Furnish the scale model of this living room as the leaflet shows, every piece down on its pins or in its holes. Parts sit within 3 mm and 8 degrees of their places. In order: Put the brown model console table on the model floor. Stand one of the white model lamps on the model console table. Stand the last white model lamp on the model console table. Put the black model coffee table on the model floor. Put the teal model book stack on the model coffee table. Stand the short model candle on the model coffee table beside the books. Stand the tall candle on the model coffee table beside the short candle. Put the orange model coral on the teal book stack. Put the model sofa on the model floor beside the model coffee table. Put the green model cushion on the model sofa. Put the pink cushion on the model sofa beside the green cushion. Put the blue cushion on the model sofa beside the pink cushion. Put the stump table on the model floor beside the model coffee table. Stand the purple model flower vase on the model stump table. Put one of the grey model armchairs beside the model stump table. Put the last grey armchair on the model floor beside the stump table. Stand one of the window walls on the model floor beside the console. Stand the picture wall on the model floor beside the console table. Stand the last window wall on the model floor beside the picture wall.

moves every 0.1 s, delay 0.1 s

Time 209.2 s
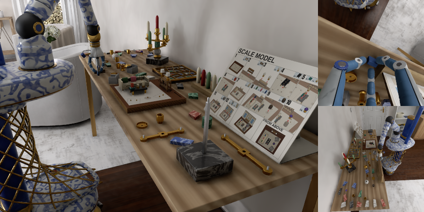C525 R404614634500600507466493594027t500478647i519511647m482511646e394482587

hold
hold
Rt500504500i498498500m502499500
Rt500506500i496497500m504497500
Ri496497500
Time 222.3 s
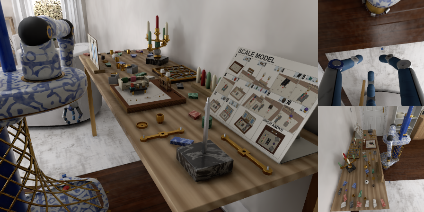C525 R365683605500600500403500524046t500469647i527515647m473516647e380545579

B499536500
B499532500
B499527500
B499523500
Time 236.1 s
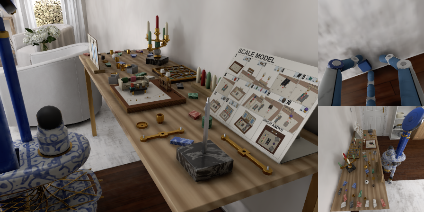C525 R329806627500600501587500450046t500469647i526515647m473516647e336675583

hold
R500500500
Rt500503500i497498500
Rt500505500i495497500
Rt500505500
Rt500505500i495497500
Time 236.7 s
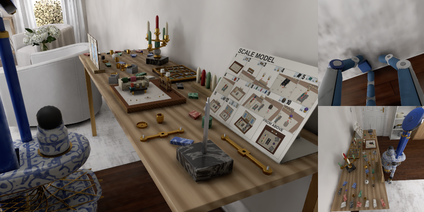C525 R329806627500600501587500450043t500471647i524514647m472516647e336675582

Rt500505500i495497500
Rt500501499i498499499m503499499
Rt500503498i495497497m507496498
hold
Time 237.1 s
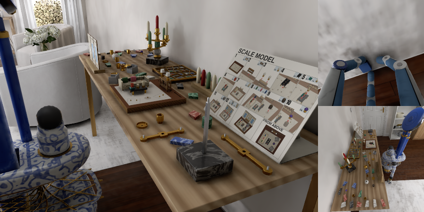C525 R329806627500600501587500450036t500477647i519511647m473516647e336675582

Rt500503499i496498498m507496498
Rm507496498
Ri499499500
hold
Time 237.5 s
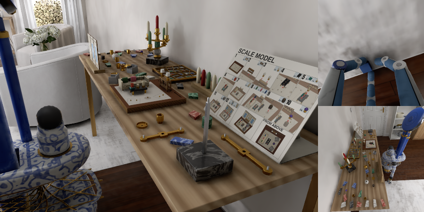C525 R329806627500600501587500450030t500479645i515509644m474515646e336676582

hold
hold
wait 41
R499497501
R498494500
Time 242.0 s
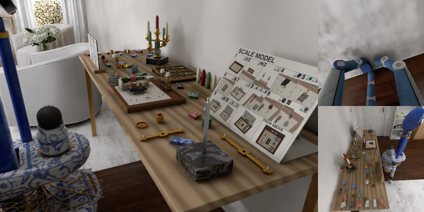C525 R329806627500600501587500450028t500480645i515509644m476514646e336676582

R497490498t500502500i499499500
R497487498t500502500i500500501m501498500
R496486498
R496486498t500503499i499500500
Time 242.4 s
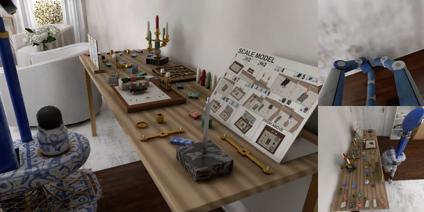C525 R327801627500600501587501450026t500479646i515508645m478513646e333670584

R498489499m503497499
R499493499i498499499
R499496499
Rt500503499m503496499
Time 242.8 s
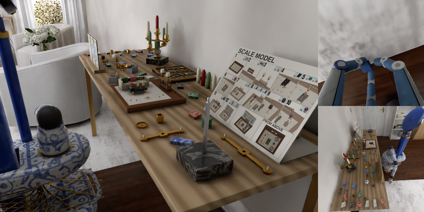C525 R326797626500600501587500450025t500480645i514508644m478513646e331664586

hold
hold
R500499500i499499500m504496498
R500497500t500503499
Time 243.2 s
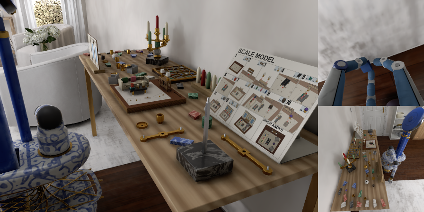C525 R326797626500600501587500450024t500480645i513508644m478513646e331664586

R500493500t500504499e499494499
R500490500i499499500e500491499
R500488500m504495499e501489499
R500485500e500486500
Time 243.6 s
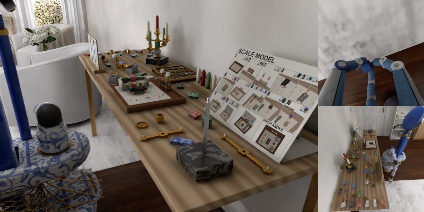C525 R326794626500600501587500450023t500480646i512507644m479513646e331661585

R500481500e500482500
R501479500t500505499i499499500m505494498e500479500
R500476500e500476501
R500474500e499473502
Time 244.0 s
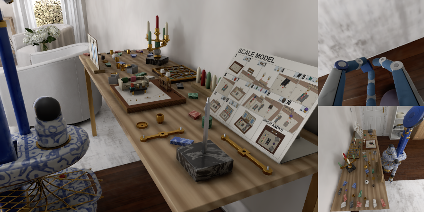C525 R326785626500600501587500450022t500481646i511506644m479513646e331653585

R500475500e499475501
R500478500t500503498i501501500m503495498e499478500
R500481500m502495499e500482500
R500481500t500502499i502502501m502496499e500482500
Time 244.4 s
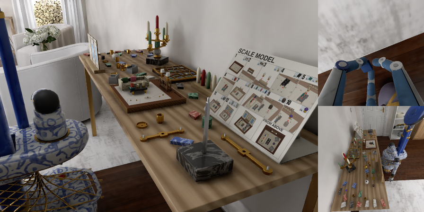C525 R326774626500600501587500450022t500481646i511506644m478513646e330641586

R500480500e500481500
R500479500t500504499i500501500m504495498e500480500
R500479500t500505498i499499499m505495497e500479500
R500480500e500481500
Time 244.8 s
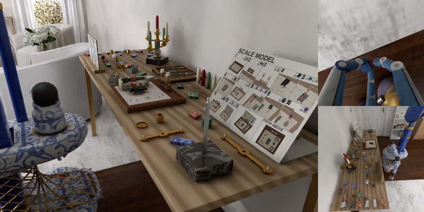C525 R326765626500600501587500450024t500481646i512507645m478513647e330633586

R500481500i499499500e500482499
R500480500t500505498i498499500m505494498e500480500
R500482499e500482500
R500480499e500480500
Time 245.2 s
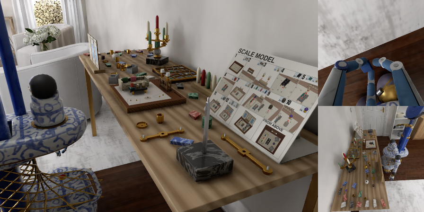C525 R326756626500600501587500450022t500481646i511506644m478513646e330624586

R500479500e500480500
R500481500e501482500
R500479500t500504499i501501500e500480500
R500477500t500503499i502501501m503495499e500477500
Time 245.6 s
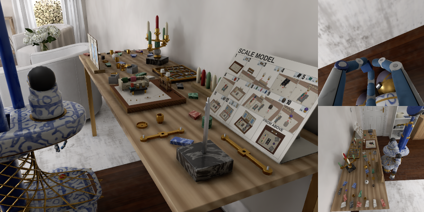C525 R326748626500600501587500450021t500481646i510506644m478513646e330615586

R500477500i503502501m503496499e500477500
R500479500t500502499m502496499e500479500
R500480500i502501501m503497499e500481500
R500480500i502501501e500480500
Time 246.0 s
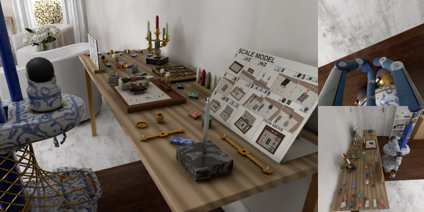C525 R326738626500600501587500450024t500481646i513507645m477513647e330605586

R500480500m502497499e500480500
R501481500e500482500
R500480500e500481500
R500479500e500479500
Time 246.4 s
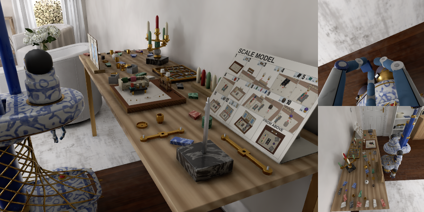C525 R326729626500600501587500450025t500481646i514508646m477513647e330596586

R500479500i500500499m503497498e500479500
R500480500e500480500
R500480500i499499499m504496498e500481500
R500480500t500504498i498499499m505495498e500480500
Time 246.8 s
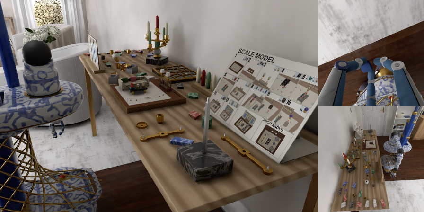C525 R326720626500600501587500450025t500481646i514508645m477513646e330587586

R500481500t500505498i496498499m507495498e500481500
R500482500e500483500
R500481500e500481500
R500481499m505494497e500482500
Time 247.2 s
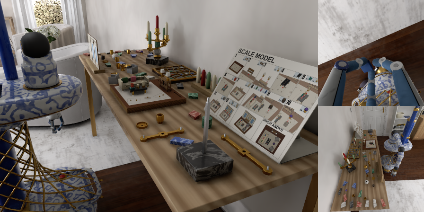C525 R326711626500600501587500450021t500481646i510506644m479514647e330579586

R500480500t500504499i501500500m504494498e500481500
R500480500t500503499i502501501m502494499e500480500
R500482500i503501501m501495499e500482500
R500485500t500502499i503502501m501496499e501486499
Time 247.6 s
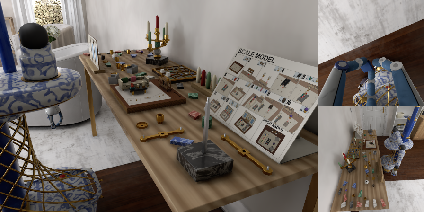C525 R326703626500600501587500450022t500481646i511506644m478513647e330570586

R501488500i503502501m502498499e502489498
R501491500t500501500m502498499e501492498
R500494500t500503499i500500501m504497498e500495500
Rt500505498i497498499m507494497
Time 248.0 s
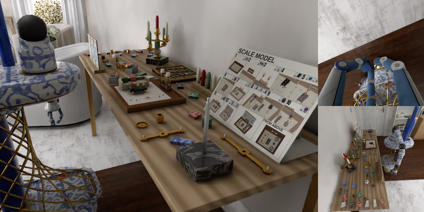C525 R326698626500600501587500450025t500480646i514508645m477513647e331565585

hold
Rm505495498
Rt500503499i501500500m503496499
Ri502501501m502496499
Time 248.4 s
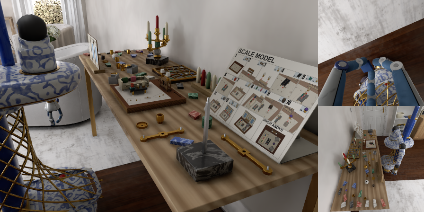C525 R326698626500600501587500450022t500481646i511506644m479513646e331564585

R500498500t500502499
R501493501t500501500i502502501m501497499
R503486501500499500500i502501501
R506476501
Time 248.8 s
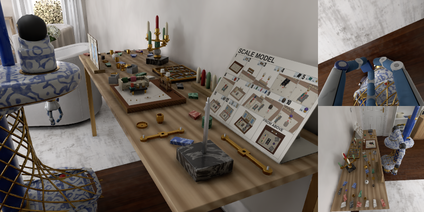C525 R327696626500600501587500450025t500480646i513508645m478513647e331563586

R508465502500499500500
R511456504499498500500i501501500m502498499
R512451504
R513449504499499499500
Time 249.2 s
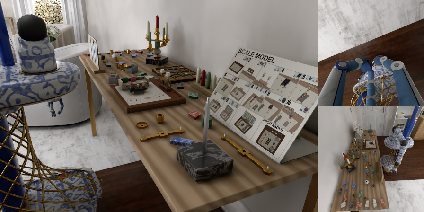C525 R331679627500600501588501452026t500480647i515508646m477513647e331546590

R512448504499498499500
R512448504499498500500t500503499i499499500m503498499
R513448504499498500500t500504498i498499499m504497498
R513449504
